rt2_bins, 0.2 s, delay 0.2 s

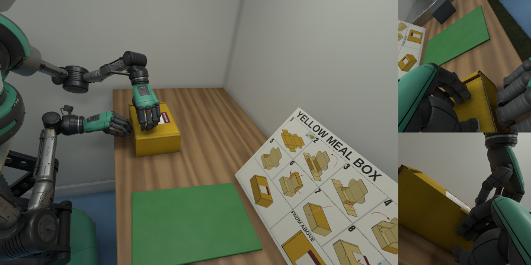R 403 71 842, 71 -4 -71, 70 -5 71, 16, tips 15 31 124, 21 62 125, 4 62 126, -13 63 121, -27 65 109. L 461 30 894, 1 -7 -100, -11 99 -7, 29, tips 14 -25 124, 21 -69 125, 4 -70 125, -13 -70 122, -27 -72 110. Base. Camera 337 -627 1350, 39 72 -58, 91 -38 13

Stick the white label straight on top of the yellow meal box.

0 128 128 128 128 128 128 212 128 128 128 128 128 128 128 128 128 128 128 128 128 128 128 134 134 139 128 128 128 164 128 129 128 128 128 128 128 128 128 128 128 128 128 128 128 128 128 128
